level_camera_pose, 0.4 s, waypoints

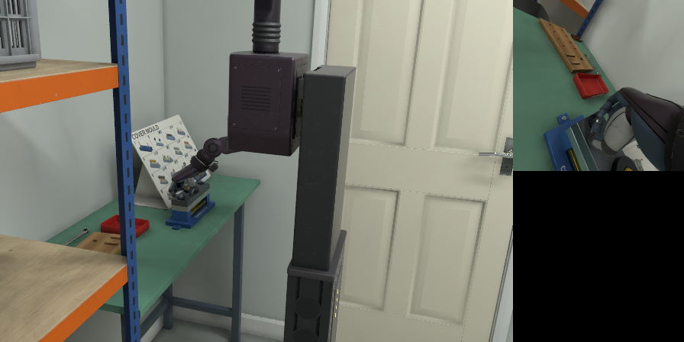R -230 572 1515, -7 100 -1, -97 -7 -23, 3, tips 14 29 90, 15 50 92, 5 38 53, -8 36 47, -18 35 43. Base. Camera 663, 1 30 96, 100 -4 0
R442643629493600499403493477003t500500500i500500500m500500500r500500500l500500500 B500500500

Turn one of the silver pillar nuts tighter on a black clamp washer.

R443644629494600498403493477010t500495501i500505501r500499500l501499501
